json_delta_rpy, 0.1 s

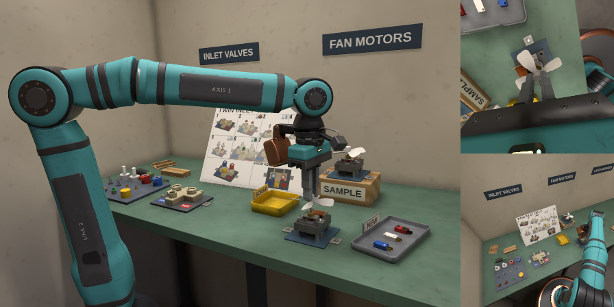R 390 -322 111, 0 0 -100, -100 7 0, 14. Camera -300 -704 411, 72 65 -24, 66 -75 -7

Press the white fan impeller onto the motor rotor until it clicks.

{"arm": {"position": {"x": -0.1, "y": 0.2, "z": -2.8}, "grip": 0.00}}
